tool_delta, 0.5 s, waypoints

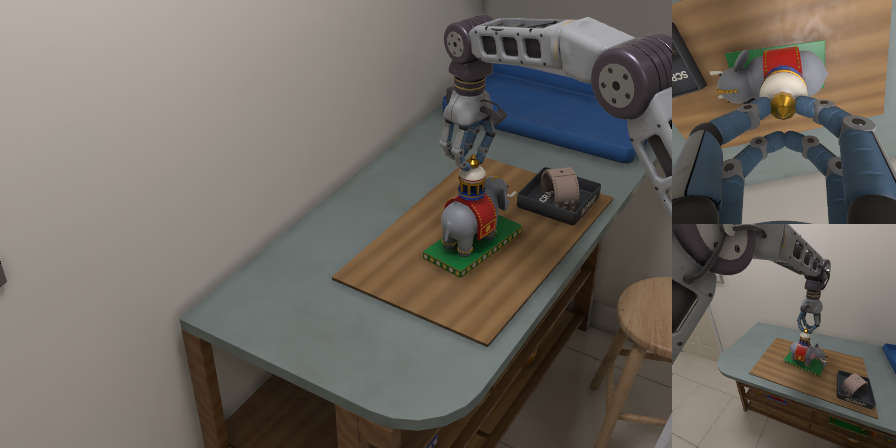R 213 906 1497, 0 100 1, -77 0 -64, 18, tips 18 -18 146, 18 17 146, -18 6 142, -18 -5 142. Base. Camera 1131, -3 58 82, 100 5 0

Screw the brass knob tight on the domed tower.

R510484500499500629486t500519491i500473488m500486493r500514493 B500500500
